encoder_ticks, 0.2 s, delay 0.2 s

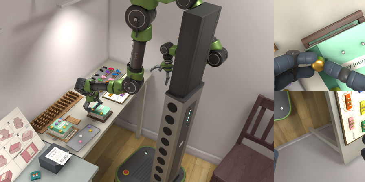R joints 0 -48 132 0 -100 0, 190 -221 189, 41 0 -91, 91 0 41, 126, tips 0 -75 146, 12 74 147, -12 74 147. L joints 18 -4 80 31 -100 52, 377 258 54, 1 1 -100, -32 -95 -1, 10, tips 0 14 128, 12 -12 130, -12 -14 130. Torso joints 834. Base. Camera -586 1140 1179, 47 -66 -59, -78 -62 8
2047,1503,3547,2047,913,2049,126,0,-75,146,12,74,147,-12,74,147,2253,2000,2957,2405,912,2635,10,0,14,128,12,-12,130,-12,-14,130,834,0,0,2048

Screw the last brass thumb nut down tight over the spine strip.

2046,1503,3547,2047,912,2051,126,0,-75,146,12,74,147,-12,74,147,2144,2063,2886,2080,746,2095,0,0,10,126,12,-9,128,-12,-10,128,834,0,0,2048
